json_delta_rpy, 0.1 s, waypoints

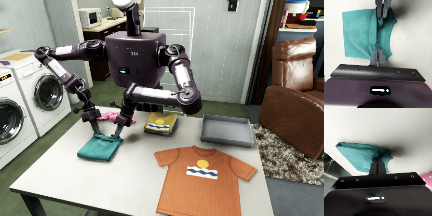R 326 -135 840, 32 41 -86, -93 -5 -36, 3. L 321 -23 840, 38 -34 -86, -92 -5 -39, 4. Base. Camera 1074 472 1513, -82 -27 -51, -30 95 -1

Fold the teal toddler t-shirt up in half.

{"right": {"position": {"x": 1.1, "y": 0.7, "z": -0.6}, "grip": 0.04}, "left": {"position": {"x": 0.2, "y": 0.1, "z": 0.7}, "rotation": {"roll": 0.2, "pitch": 0.2, "yaw": 0.0}, "grip": 0.00}, "base": {"forward": 0.3, "left": -0.1, "turn_left": 0.0}}
